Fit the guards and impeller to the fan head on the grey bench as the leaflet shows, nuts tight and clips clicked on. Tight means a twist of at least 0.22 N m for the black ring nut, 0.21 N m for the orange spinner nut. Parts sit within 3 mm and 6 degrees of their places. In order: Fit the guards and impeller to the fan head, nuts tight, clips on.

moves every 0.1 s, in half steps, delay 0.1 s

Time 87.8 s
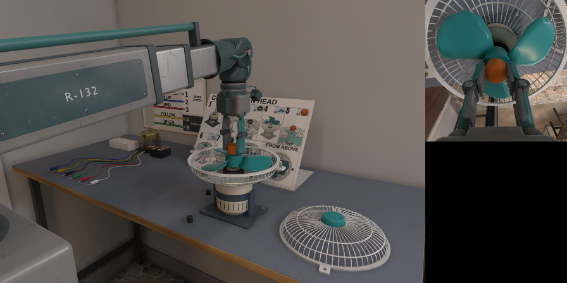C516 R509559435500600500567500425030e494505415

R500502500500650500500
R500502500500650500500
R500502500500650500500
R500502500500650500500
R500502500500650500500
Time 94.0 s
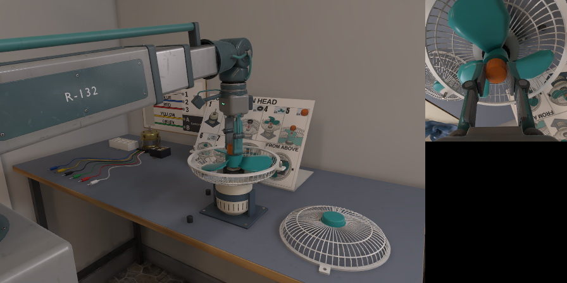C516 R509559435500600500470500595030e493505415

R500502500500650500500
R500502500500650500500
R500502500500650500500
R500502500500650500500
R500502500500652500500
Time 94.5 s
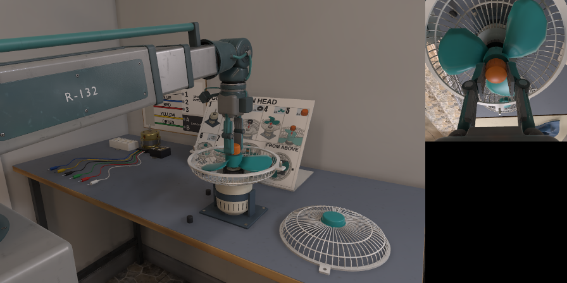C516 R509559435500600500559500581030e493505415

R500502500500652500500
R500502500500652500500
R500502500500650500500
R500502500500650500500
R500502500500650500500
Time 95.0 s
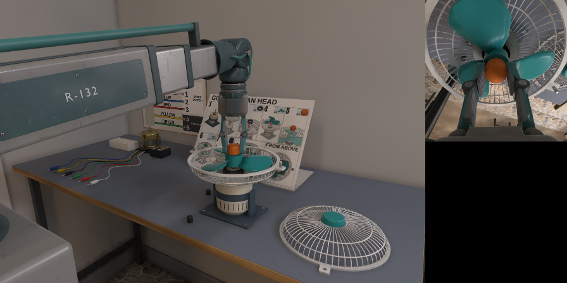C516 R509559435500600500598500479030e493505415

R500502500500650500500
R500502500500650500500
R500502500500652500500
R500502500500652500500
R500502500500652500500
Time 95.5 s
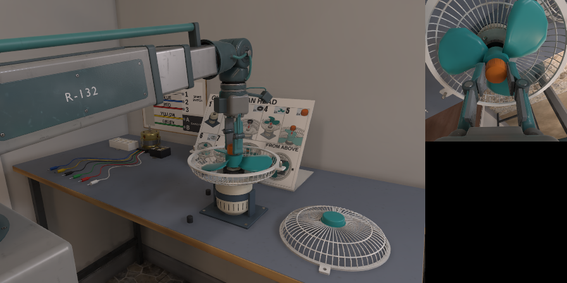C516 R509559435500600500531500405030e493505415

R500502500500650500500
R500502500500650500500
R500502500500650500500
R500502500500650500500
R500502500500650500500
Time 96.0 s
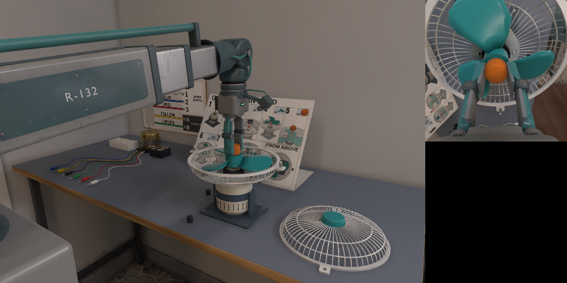C516 R509559435500600500433500426030e494505415

R500502500500650500500
R500502500500652500500
R500502500500644500510
R500502500500604500509
R500500500500558500500
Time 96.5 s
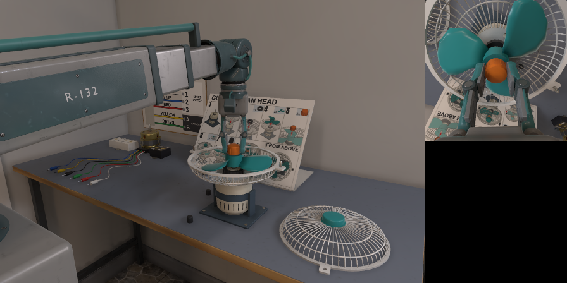C516 R509559435500600500401500511030e494505415

hold
R500498500500498500500
R500500500500456500500
R500500500500408500500
R500500500500372500500
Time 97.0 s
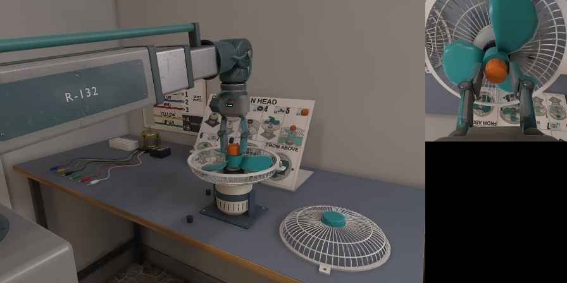C516 R509559435500600500408500540039e494505415

R500500500500356500500
R500500500500352500500
R500500500500350500500
R500500500500350500500
R500500500500350500500
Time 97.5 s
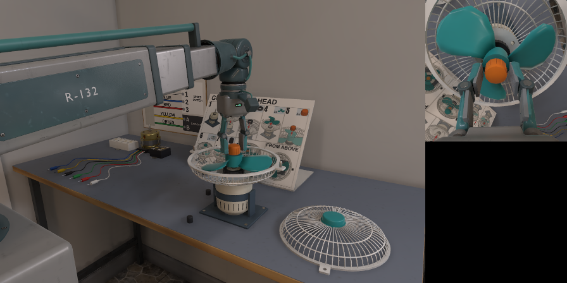C516 R509559435500600500414500449039e493505415

R500500500500350500500
R500500500500348500500
R500500500500348500500
R500500500500350500500
R500500500500350500500
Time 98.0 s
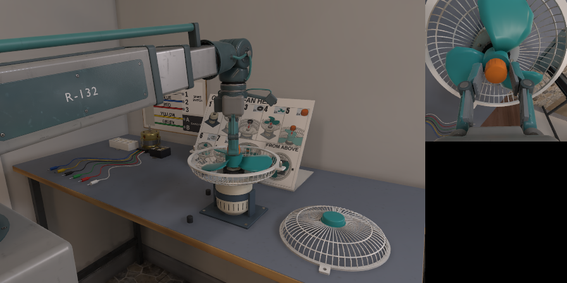C516 R509559435500600500502500400039e493505415

R500500500500350500500
R500500500500350500500
R500500500500350500500
R500500500500350500500
R500500500500350500500
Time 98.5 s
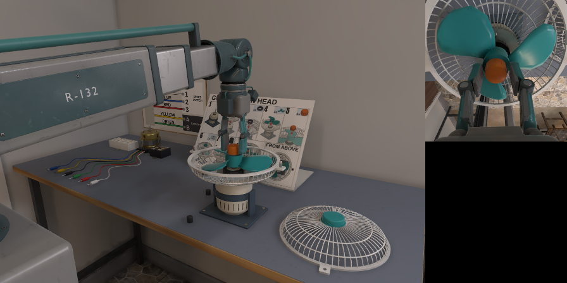C516 R509559435500600500587500451039e493505415

R500500500500350500500
R500500500500348500500
R500500500500348500500
R500500500500348500500
R500500500500350498500
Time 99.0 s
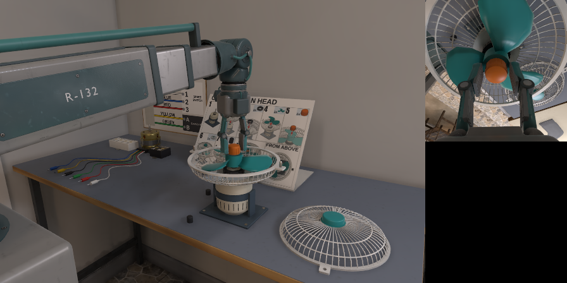C516 R509559435500600500586500552039e494505415

R500500500500350498500
R500500500500350500500
R500500500500350500500
R500500500500350500500
R500500500500358500500
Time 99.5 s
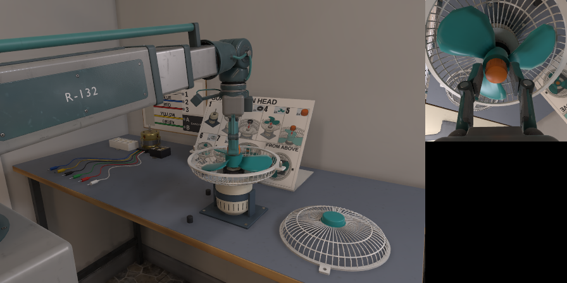C516 R509559435500600500509500600039e493505415

R500500500500396500500
R500500500500440500500
hold
R500500500500494500478
hold
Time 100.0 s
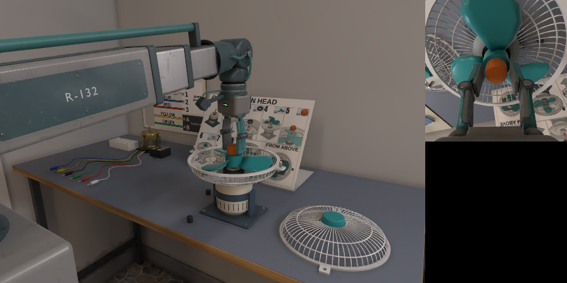C516 R509559435500600500437500577039e493505415

hold
hold
hold
hold
hold
